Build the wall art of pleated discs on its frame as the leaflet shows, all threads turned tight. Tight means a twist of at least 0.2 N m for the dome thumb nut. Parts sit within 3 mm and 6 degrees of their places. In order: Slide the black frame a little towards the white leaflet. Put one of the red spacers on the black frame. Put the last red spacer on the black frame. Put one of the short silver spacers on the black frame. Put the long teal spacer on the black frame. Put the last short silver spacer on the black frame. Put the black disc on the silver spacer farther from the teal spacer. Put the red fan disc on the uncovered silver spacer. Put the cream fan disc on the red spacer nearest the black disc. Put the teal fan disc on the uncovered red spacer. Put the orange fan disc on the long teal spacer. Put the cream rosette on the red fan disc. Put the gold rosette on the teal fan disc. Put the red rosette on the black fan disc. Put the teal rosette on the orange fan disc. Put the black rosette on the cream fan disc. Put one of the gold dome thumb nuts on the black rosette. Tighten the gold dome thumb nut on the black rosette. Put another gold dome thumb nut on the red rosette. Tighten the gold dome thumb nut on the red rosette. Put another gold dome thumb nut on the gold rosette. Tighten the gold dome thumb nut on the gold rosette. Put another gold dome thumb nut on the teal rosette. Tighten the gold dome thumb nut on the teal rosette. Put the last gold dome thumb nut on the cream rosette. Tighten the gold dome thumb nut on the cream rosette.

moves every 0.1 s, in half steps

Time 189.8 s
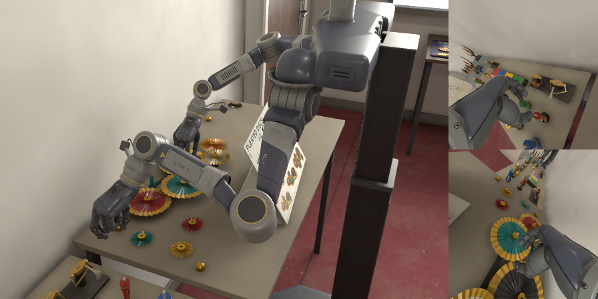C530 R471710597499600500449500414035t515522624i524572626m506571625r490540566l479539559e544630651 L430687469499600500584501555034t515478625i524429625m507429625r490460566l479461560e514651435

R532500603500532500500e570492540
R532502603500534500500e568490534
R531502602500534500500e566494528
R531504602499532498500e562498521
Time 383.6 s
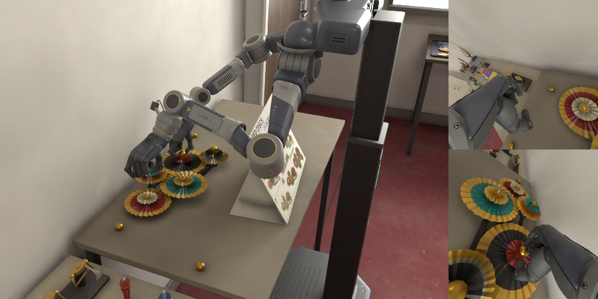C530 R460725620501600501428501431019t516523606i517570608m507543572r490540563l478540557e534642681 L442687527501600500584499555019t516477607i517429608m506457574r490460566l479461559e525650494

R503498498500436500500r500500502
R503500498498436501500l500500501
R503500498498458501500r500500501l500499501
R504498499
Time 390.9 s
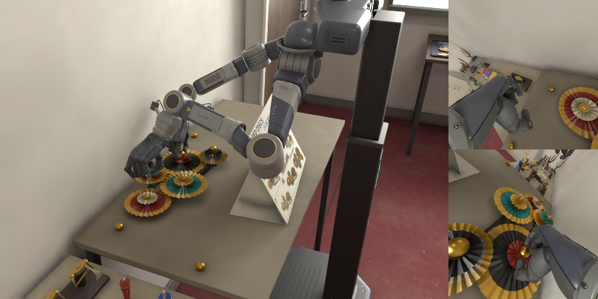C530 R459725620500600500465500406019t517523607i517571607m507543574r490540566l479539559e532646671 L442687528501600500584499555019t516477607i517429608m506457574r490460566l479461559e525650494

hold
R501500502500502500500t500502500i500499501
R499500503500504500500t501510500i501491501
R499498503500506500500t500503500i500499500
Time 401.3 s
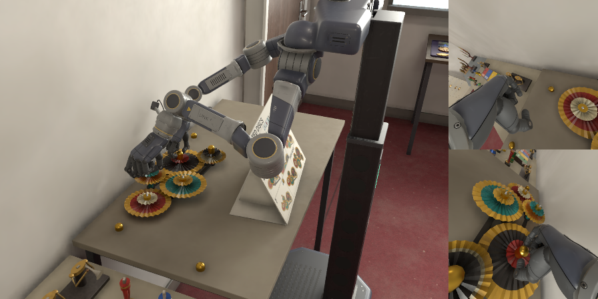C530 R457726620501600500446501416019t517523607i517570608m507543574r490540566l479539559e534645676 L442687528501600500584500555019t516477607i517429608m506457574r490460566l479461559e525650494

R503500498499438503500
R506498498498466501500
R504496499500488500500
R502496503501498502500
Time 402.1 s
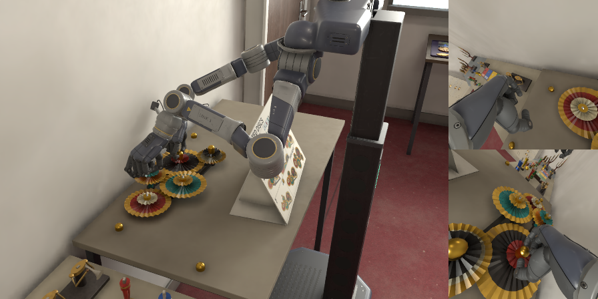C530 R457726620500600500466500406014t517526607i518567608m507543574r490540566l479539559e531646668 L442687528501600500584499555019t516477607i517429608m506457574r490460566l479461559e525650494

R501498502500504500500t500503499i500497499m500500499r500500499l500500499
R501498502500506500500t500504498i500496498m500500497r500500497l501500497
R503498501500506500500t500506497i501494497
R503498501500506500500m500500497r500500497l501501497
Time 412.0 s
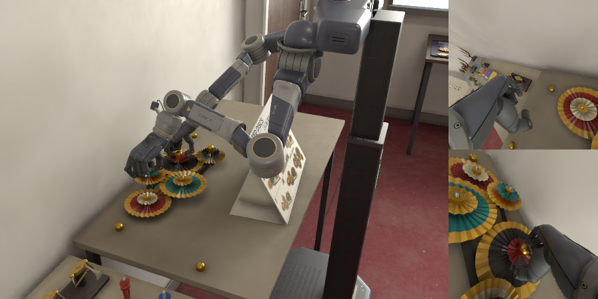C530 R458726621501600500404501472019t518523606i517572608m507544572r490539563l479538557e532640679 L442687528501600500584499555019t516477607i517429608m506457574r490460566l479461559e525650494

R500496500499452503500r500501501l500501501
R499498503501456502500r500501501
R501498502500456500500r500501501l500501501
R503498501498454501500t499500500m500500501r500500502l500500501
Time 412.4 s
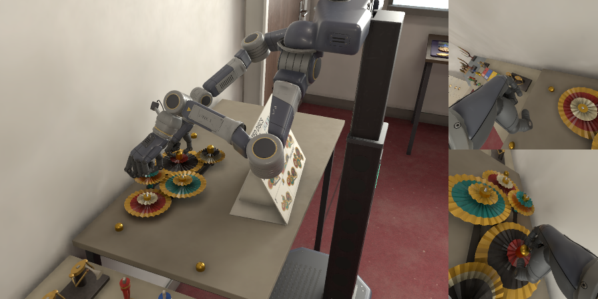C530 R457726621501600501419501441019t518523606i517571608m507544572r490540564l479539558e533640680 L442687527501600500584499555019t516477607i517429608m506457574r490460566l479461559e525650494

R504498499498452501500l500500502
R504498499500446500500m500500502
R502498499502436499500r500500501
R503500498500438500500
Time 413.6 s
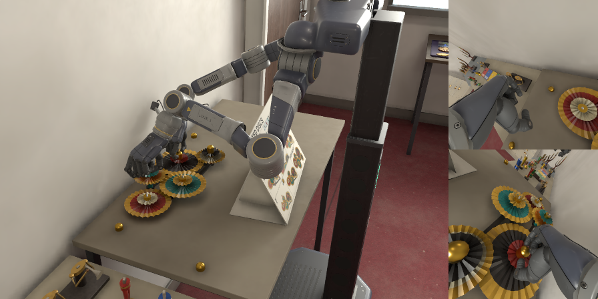C530 R457726620501600500464500407019t517523606i517571608m507544574r490540566l478539560e531647668 L442687528501600500584499555019t516477607i517429608m506457574r490460566l479461559e525650494

hold
hold
R501498502501502502500t501506500i501494500
R498500501501504502500t501509500i501493500
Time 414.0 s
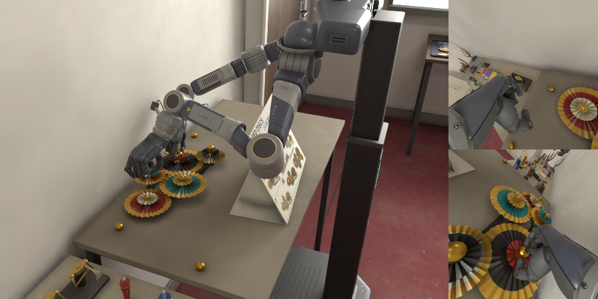C530 R457726620500600500464500407017t517524606i517569608m507544574r490540566l478539560e531647668 L442687528501600500584499555019t516477607i517429608m506457574r490460566l479461559e525650494

R500500500500506500500t500502499i500498499m500500499r500500499l501500499
R503498501500506500500t500503498i500497498m500500497r500500497l501500497
R503498501500506500500t500506497i501495497
R503498501500510500500m500500497r500500497l501500497
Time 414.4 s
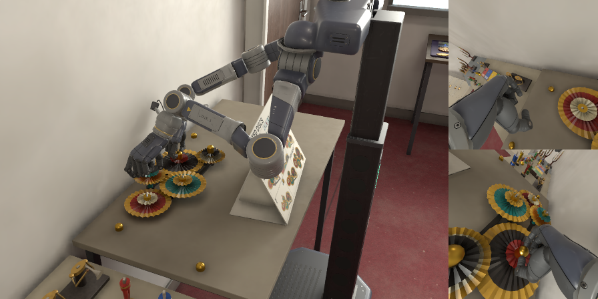C530 R456726620501600500459501409012t517528605i518566607m507544572r490540563l479539557e532647668 L442687528501600500584499555019t516477607i517429608m506457574r490460566l479461559e525650494

R504498502500532500500t501507498i501494498m500500497r500500497l501500497e509494535
R504498502500554500500i501494498m500500497r500500497
R504496502498558501500t501505499i500496499m500500497r500500497l500500498
R503498501498554501500t501503500i500498500m500500497r500500497l500500498
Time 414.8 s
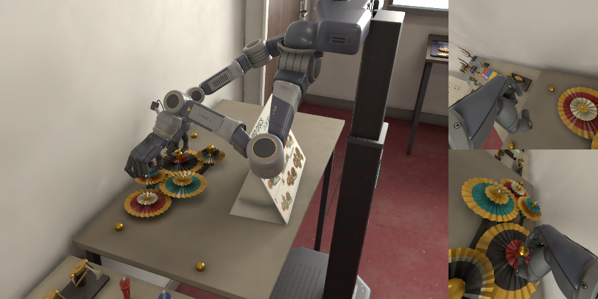C530 R456726620500600500429500430011t517529606i517566607m507544568r490540560l479539554e534644677 L442687528501600500584499555019t516477607i517429608m506457574r490460566l479461559e525650494

R503498501500550500500m500500497r500501498l500501498
R504498499500546500500m500500497l500501499
R504498499499546498500r499502499l500501500e488476496
R504498499499546498500t501503499i501497499l500501500
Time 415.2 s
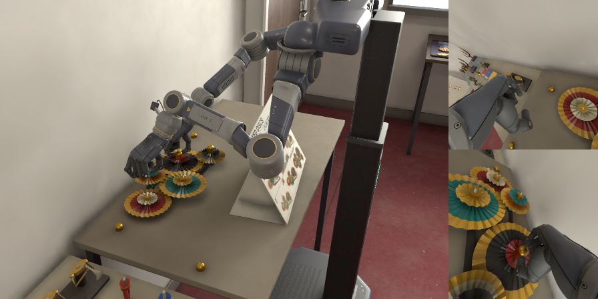C530 R457726621501600500409501458012t517528606i517566607m507544565r490541558l479540553e531637679 L442687528501600500584499555019t516477607i517429608m506457574r490460566l479461559e525650494

R506500498500552500500t501504498i501496499m500501499e502518489
R506500498500564500500t501505498r500501499l500501499
R504498499500580500500t501506498i500495498
R504498499500594500500i501494498m500500499r500501498l500501499
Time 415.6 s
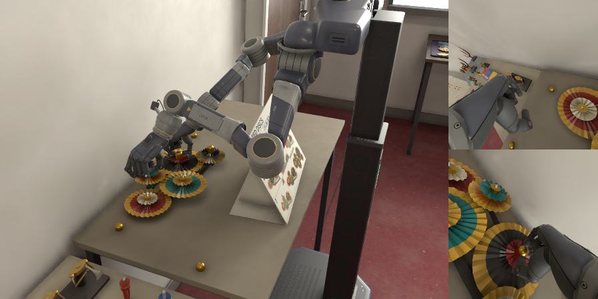C530 R457726621501600500400501500012t516529606i518565607m507545564r490542557l478541552e532642675 L442687528501600500584500555019t516477607i517429608m506457574r490460566l479461559e525650494

R504500499500604500500t502507497i501494497
R504500499500608500500e481514395
R504500499502598499500
R503500501502582499500i501494498
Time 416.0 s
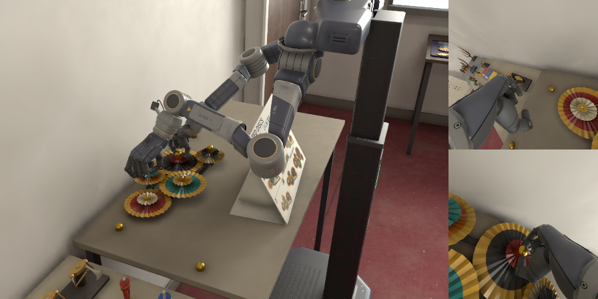C530 R457726620500600500432500573012t516529606i518565607m507545563r490543556l478542551e529646656 L442687527501600500584500555019t516477607i517429608m506457574r490460566l479461559e525650494

R504500499502572499500
R506500501501558497500
R508500502501532497500
hold
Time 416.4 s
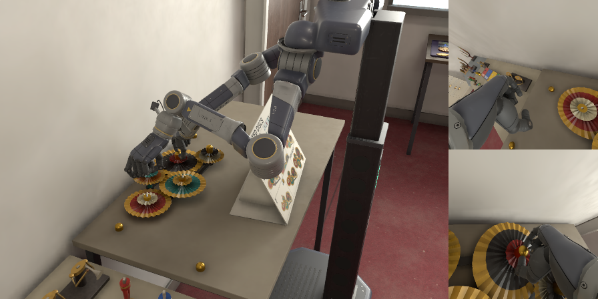C530 R457726620500600500459499591011t517529606i518566607m507545563r490543556l478542551e529645638 L442687527501600500584499555019t516477607i517429608m506457574r490460566l479461559e525650494

Rt502506498i501495498
Rt501503499i500497499
Rt501502499i500498499
Rm500500501r500500501
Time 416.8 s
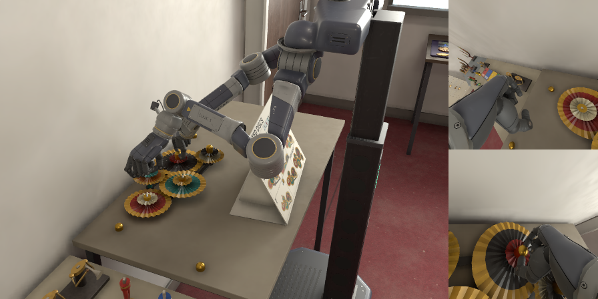C530 R457726620500600500459500591012t518529606i517566607m507545563r490543556l478542551e529645637 L442687528501600500584499555019t516477607i517429608m506457574r490460566l479461559e525650494

R508500502l501499501
Rm500500502
R507500503
hold
hold
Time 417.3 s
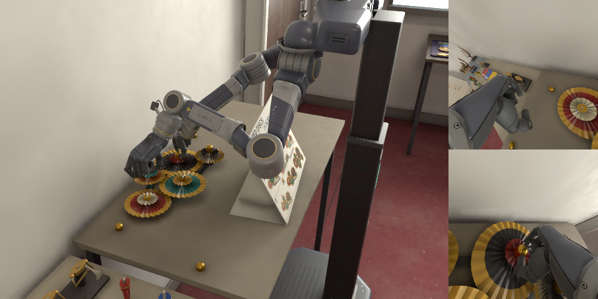C530 R458726620500600500460500591011t518529606i517566607m507545565r490543557l479541552e529645638 L442687528501600500584499555019t516477607i517429608m506457574r490460566l479461559e525650494

R506498501498498501500t500503500i500497500r500500501
R504498502498492501500t500501500i500499500
R502498503500468500500t500499500i500500499r500500499
R502500503500442500500t500498500i500502500r500500499e498504585
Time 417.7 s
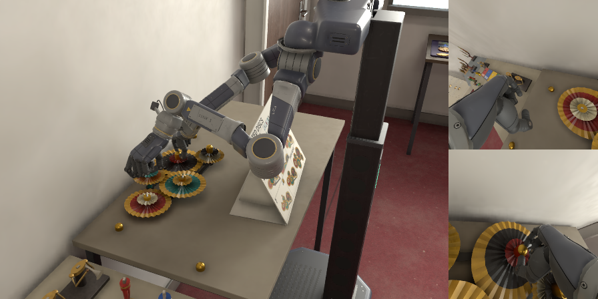C530 R458726621500600500450500586012t518529606i517566607m507545565r490543558l479541552e528646644 L442687527501600500584499555019t516477607i517429608m506457574r490460566l479461559e525650494

R502498503500426500500t500496501i500503500
R501498502500412500500t500496500i500503500
R500498500498400501500e515490603
R500498500498394501500
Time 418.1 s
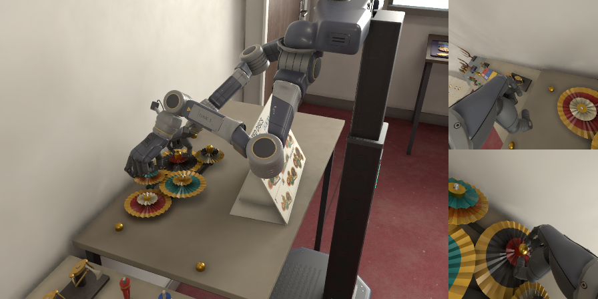C530 R458726621500600500407500538018t518525606i517570607m507545565r490543557l479541552e530645667 L442687528501600500584499555019t516477607i517429608m506457574r490460566l479461559e525650494

R502498499497398499500
R502498499497414499500t499500500e508476548
R501498497498430501500i500499499
R502496499501442502500
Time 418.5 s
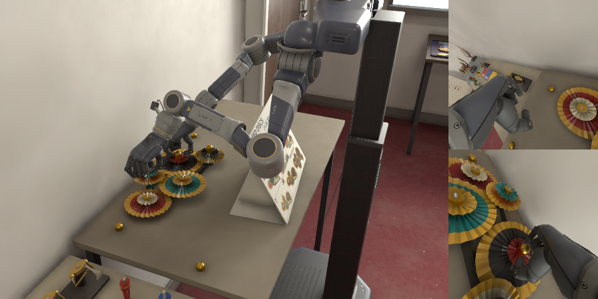C530 R457726621501600500404501472019t518525606i517572607m507545565r490543557l479541552e533641679 L442687528501600500584499555019t516477607i517429608m506457574r490460566l479461559e525650494

R501496502501450502500
R500496500498454501500
R501498502500454500500i500498500
R503498501500452500500i500499500
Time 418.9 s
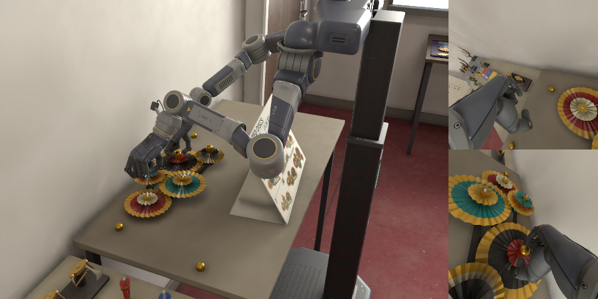C530 R457726621501600501420501440018t517524606i517571607m507545565r490543557l479541552e533641679 L442687527501600500584499555019t516477607i517429608m506457574r490460566l479461559e525650494

R503498498500448500500
R503500498500442500500
R504500499500434500500
R504498499498438501500
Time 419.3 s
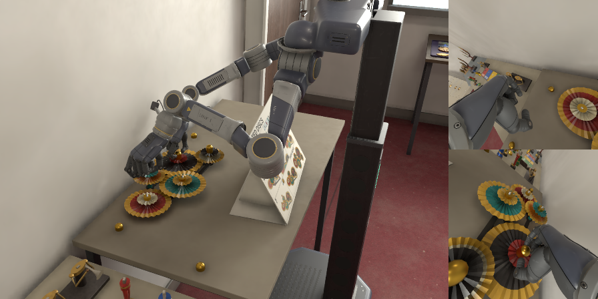C530 R457726620501600501446501416018t517524606i517570607m507545565r490543557l479541552e533647671 L442687528501600500584500555019t516477607i517429608m506457574r490460566l479461559e525650494

R503496498498464501500
Rt500499500m500499504r500499504l500500503
Rm500500506l500499503
R505498504501500502500i500500501m500500506
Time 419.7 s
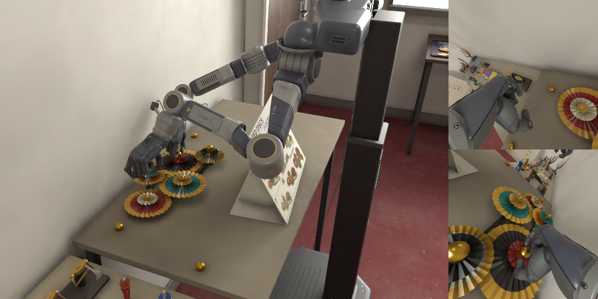C530 R457726620501600500467500406018t517524606i517570607m507544569r490542560l478541554e531647666 L442687527501600500584499555019t516477607i517429608m506457574r490460566l479461559e525650494

Rm500500505r500500502l501498503
Rr500500502l501498503
hold
Rr500500502l500500502
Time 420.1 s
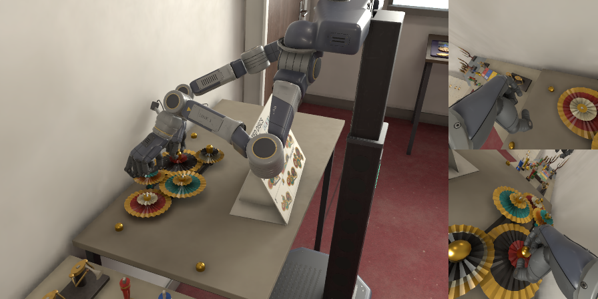C530 R457726620500600500467500406019t517524606i517570608m507544573r490541563l479538558e531647666 L442687528501600500584499555019t516477607i517429608m506457574r490460566l479461559e525650494

R500496500m500500501r500500502
Rt499499501
Rr500499501l500501501
Rr500499501
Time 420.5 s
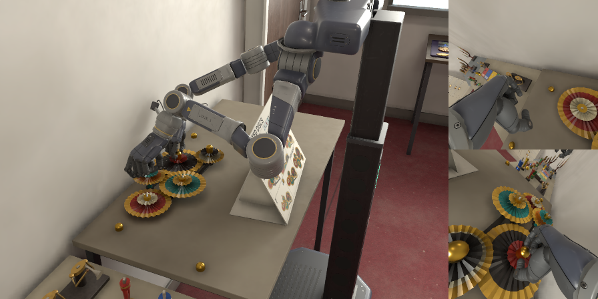C530 R456726620500600500467500406019t517523607i517570608m507544574r490541565l479539559e531647665 L442687528501600500584499555019t516477607i517429608m506457574r490460566l479461559e525650494

hold
Rt500502500i500498500r500500501
R500498500500502500500t501505500i501495500r500500501
R498500501500504500500
R498500501500506500500t501504500i501495500
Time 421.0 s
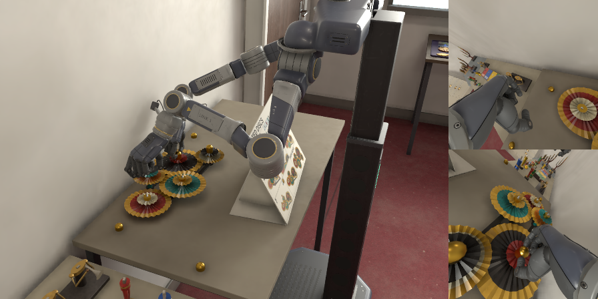C530 R456726620501600500465500406013t517527607i518566608m507544574r490540566l479539560e530646665 L442687528501600500584499555019t516477607i517429608m506457574r490460566l479461559e525650494

R501498502500506500500i499500500
R503498501500506500500t499502498i500496498m500500499r500500499
R504498502500506500500t500509495i502489494m500500497r500500497l500500498
R504498502501524502500t501516492i503483491l501500497e509498535
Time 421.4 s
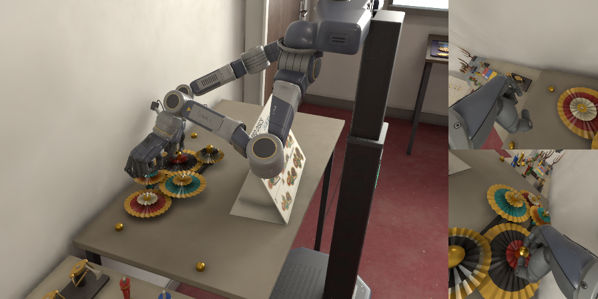C530 R455726620501600500459501409012t517528606i518565607m507544572r490541564l479539558e531647666 L442687528501600500584499555019t516477607i517429608m506457574r490460566l479461559e525650494

R502498503501550502500m500500497r500500497
R504496502498560501500t502518492i504482491m500500497r500500497l501501497
R504496502498558501500m500500497
R504498502500552500500m500500497r500500497l500500498e489464519
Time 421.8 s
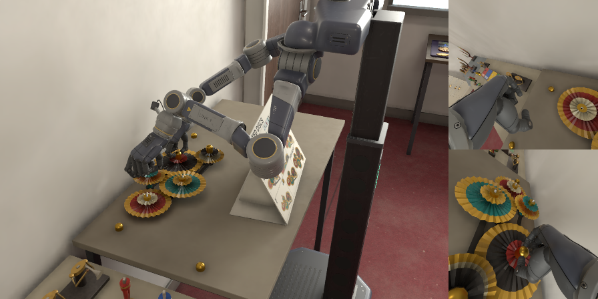C530 R456726620500600501425500434011t517528606i518565608m507544569r490540561l479540555e534644677 L442687528501600500584499555019t516477607i517429608m506457574r490460566l479461559e525650494

R504498502499546498500m500500497r500500497l500500498
R504498502499544498500
R506498501499542498500m500500497r499501497l500501498
R506500501499544498500
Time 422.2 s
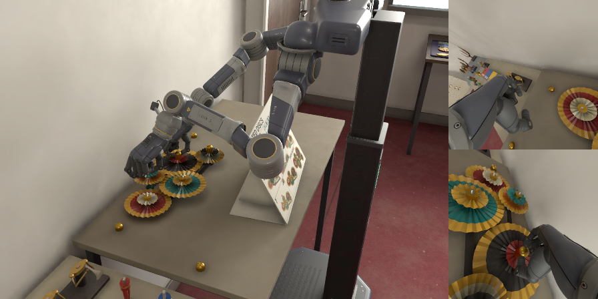C530 R456726620501600500408501461011t517528606i518565608m507544565r490541558l479541553e530636678 L442687527501600500584499555019t516477607i517429608m506457574r490460566l479461559e525650494

R506500501500550500500
R506500501500562500500m500501498r500501499l500501499e495510477
R506500501500576500500
R506500501500586500500e490522444
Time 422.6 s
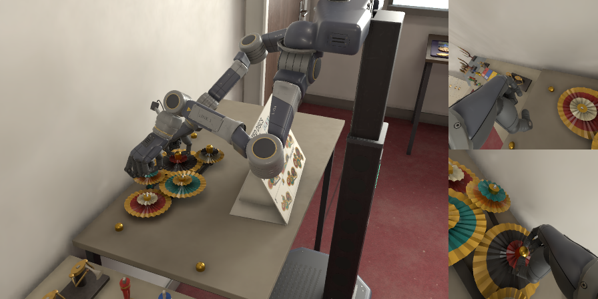C530 R456726620500600500400500509012t517528606i518565608m507545563r490542556l478542551e529638673 L442687528501600500584499555019t516477607i517429608m506457574r490460566l479461559e525650494

R506500501500594500500r500502499l500500499
R506500501500598500500e485516409
R506500501500596500500
R506500501500572500500
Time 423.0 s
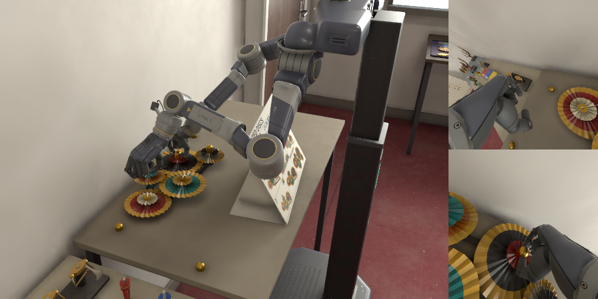C530 R456726620500600500429500571012t514529607i518565608m507545563r490543556l478542551e526642655 L442687527501600500584499555019t516477607i517429608m506457574r490460566l479461559e525650494

R507500503499534498500
hold
hold
hold
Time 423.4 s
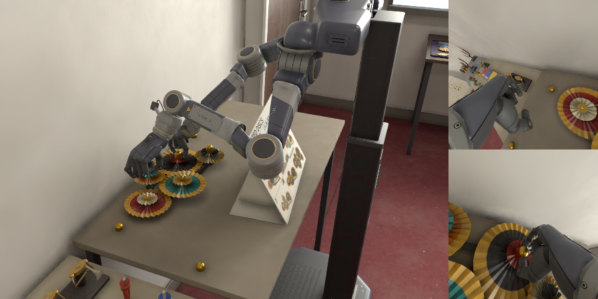C530 R457726620500600500435500576012t514529607i518565608m507545563r490543556l478542551e526642650 L442687528501600500584499555019t516477607i517429608m506457574r490460566l479461559e525650494

hold
R506500501500504500500t507517491i503481489
R504500502500524500500
R503500501500546500500
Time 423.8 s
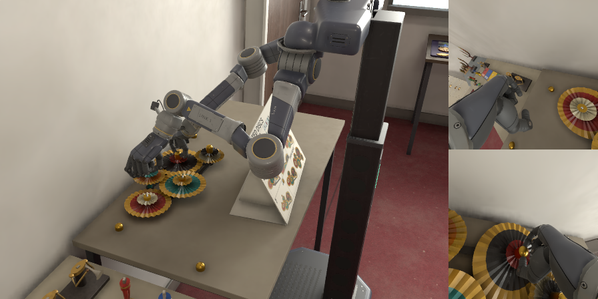C530 R457726620500600500445500584011t514529606i519564608m507545563r490543556l478542551e527643647 L442687528501600500584500555019t516477607i517429608m506457574r490460566l479461559e525650494

R503500501500546500500
R503500501500526500500
hold
hold
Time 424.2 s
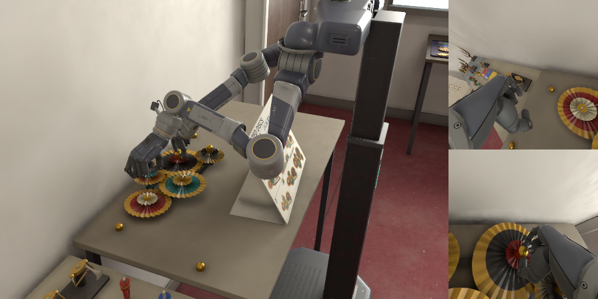C530 R457726620500600500460500592011t513529606i519564608m507545563r490543556l478542551e528643637 L442687528501600500584499555019t516477607i517429608m506457574r490460566l479461559e525650494

Rt509518492
hold
hold
R503498501
hold
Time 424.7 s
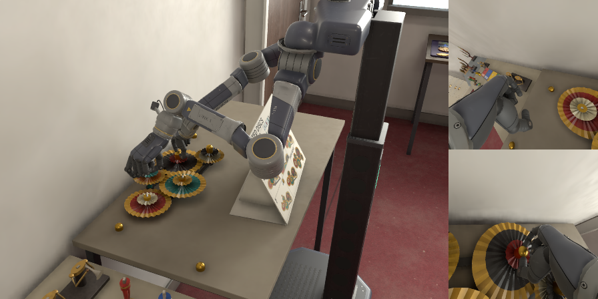C530 R457726620500600500460500591011t513529607i519564608m507545563r490543556l478542551e528643637 L442687528501600500584499555019t516477607i517429608m506457574r490460566l479461559e525650494

hold
hold
R502500499500498500500t507512495i501488494
R502500499500496500500t502503499i500497499
R502500499500496500500t500499500i500501500
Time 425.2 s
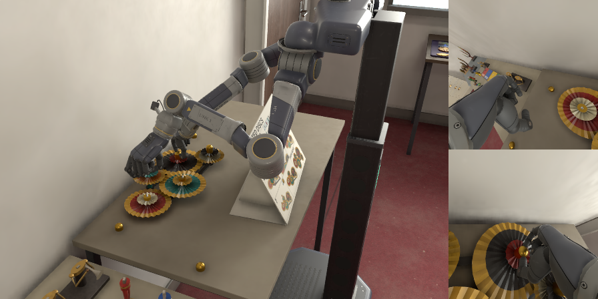C530 R457726620500600500458500591011t513529607i518564608m507545563r490543556l478542551e528643638 L442687528501600500584500555019t516477607i517429608m506457574r490460566l479461559e525650494

R500500500500490500500t499497500i500502500
R501498502500468500500t500496500i500504500
R502498503500444500500t501495500i500505500m500500501r500499501l500500501
R502500503498428501500t502496500i499504500m500499505r500498504l501498504
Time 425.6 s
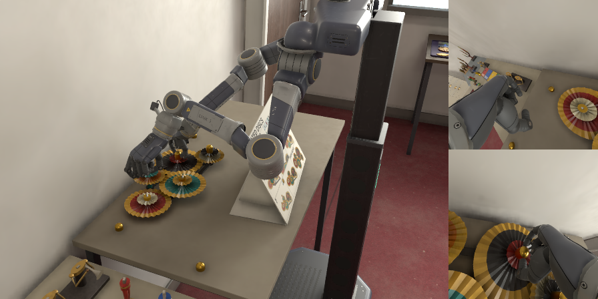C530 R456726620501600500438500578018t513525607i518569608m507545563r490543556l478542551e527643649 L442687527501600500584499555019t516477607i517429608m506457574r490460566l479461559e525650494

R502500503498414501500t503498500m500499506r500499503l500499503e504490600
R503498501500426500500t503500500m500500506r500498506l501498505
R503498501500462500500m499500506r500499504l500500503
Rm499499505r500500504l500500503
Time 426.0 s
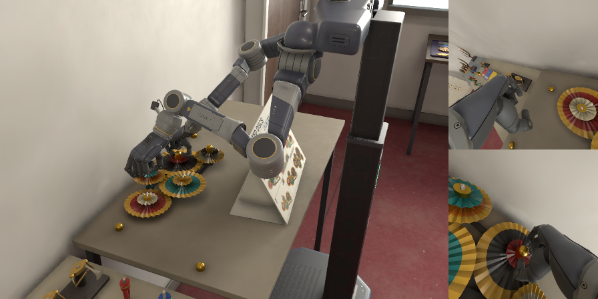C530 R457726621501600500408500540020t516523607i517571608m506544571r490541562l478540556e528642665 L442687528501600500584500555019t516477607i517429608m506457574r490460566l479461559e525650494

Rr500500502l500500502
Rr500500502
Rt501505500i500494500m500500501r500499503l501499502
R502496503498502501500
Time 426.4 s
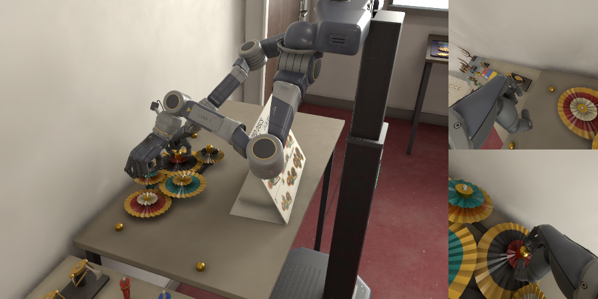C530 R456726620501600500408500540018t516524607i517570608m506543574r490541565l478539558e528642665 L442687527501600500584499555019t516477607i517429608m506457574r490460566l479461559e525650494

R499496503i500494500
R501496502500504500500t500501500i500494500
Rt500503498i501494497m500500499r500500499l500500499
R501498502500504500500t501511495i502488493m500500497r500500497l500500498
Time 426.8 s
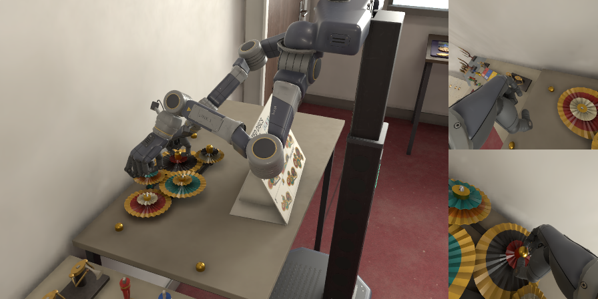C530 R456726621501600500409500542013t517526607i517564609m506543574r490540566l479539559e528642665 L442687528501600500584499555019t516477607i517429608m506457574r490460566l479461559e525650494

Rt502518491i504484489l501500497
R503498501500504500500t502517492i503485491m501500497r500500497
Rt502519491i503482490m501500497r500500497l501501497
R501498497500502500500m500500497r500500497
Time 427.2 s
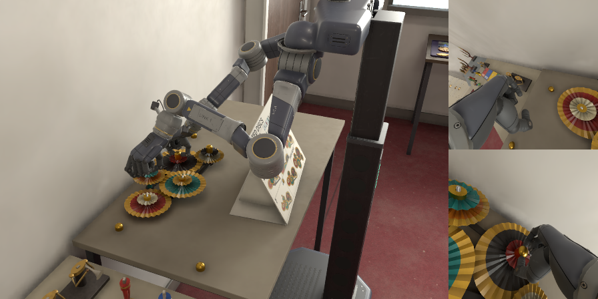C530 R456726621501600500410501544011t517528606i517564608m507543570r490540562l479539556e528642664 L442687528501600500584500555019t516477607i517429608m506457574r490460566l479461559e525650494

Rm500500497r500500497l500500498
R503498501500504500500t503518491m500500497r500500497l500500498
R503498501500520500500
R503498501500550500500m500500497r500501497l500501498
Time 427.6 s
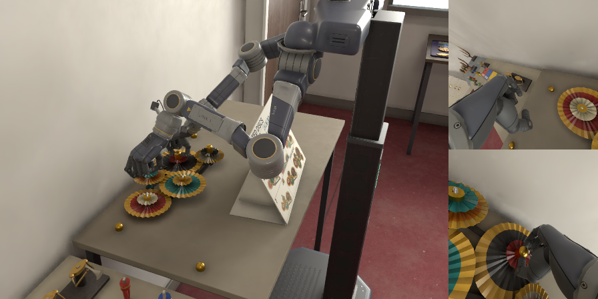C530 R456726620501600500414501550011t515528607i517564608m507543566r491540559l479540553e528642661 L442687528501600500584499555019t516477607i517429608m506457574r490460566l479461559e525650494

R503498501501570502500
R504498502501574502500
R507498503500568500500t508518491m500501499r499501499l500501499
R508500504499542498500
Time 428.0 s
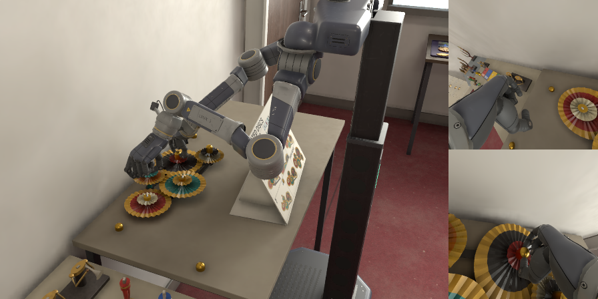C530 R456726620500600500444500583010t511528607i518564608m507543564r491541557l479540552e527644642 L442687527501600500584499555019t516477607i517429608m506457574r490460566l479461559e525650494

hold
R507500503500504500500t511518490m500501499r500502499
hold
hold
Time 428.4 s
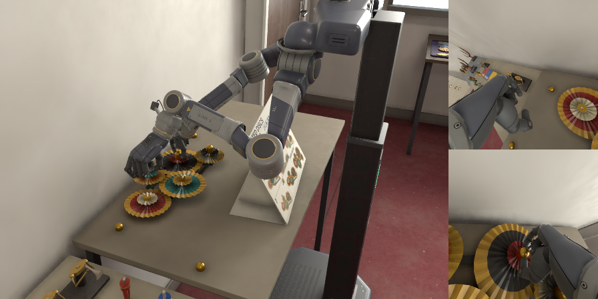C530 R456726620500600500455500589011t511528607i519564608m506545563r490543556l478541551e528644639 L442687528501600500584499555019t516477607i517429608m506457574r490460566l479461559e525650494

hold
Rt509514494i502485493
Rt503505498i500495498
R505498504t500499500i500501500
Rt499498500i499502500
Rt499496500i499504500
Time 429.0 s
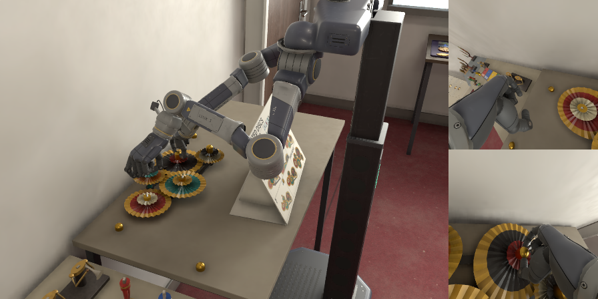C530 R456726620500600500455500589013t510527607i519565608m506545563r490543556l478541551e528644639 L442687527501600500584499555019t516477607i517429608m506457574r490460566l479461559e525650494

R504498502t499495501i499505500
Rt503493501i499507500m500499505r500498504l500500503
Rt505496499i499505499m500499506l500499503
Rt505499499m500500506r500498507l501498506
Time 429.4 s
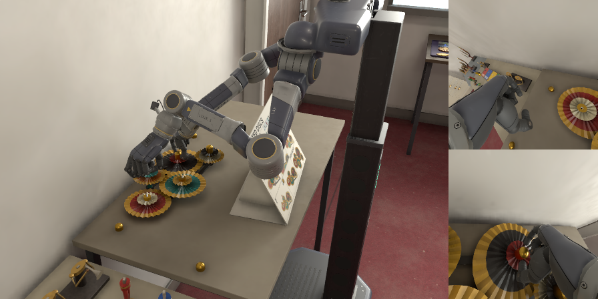C530 R457726620500600500455500590022t511521608i518572608m507544565r490542558l478541553e528644639 L442687528501600500584499555019t516477607i517429608m506457574r490460566l479461559e525650494

Rt504501499i499500499m500500506r500500504
Ri499500500m500500505r500500504l500500503
Rm500499504l500500502
Rr500500502l500500502
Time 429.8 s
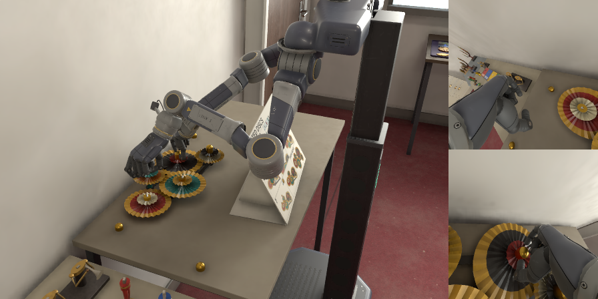C530 R456726620500600500455500589022t516521606i517573608m506543574r490541564l478539559e528644639 L442687528501600500584499555019t516477607i517429608m506457574r490460566l479461559e525650494

hold
Rr500499501
R504496502r500499501
R504494502
R504482502e493486507
R505468504
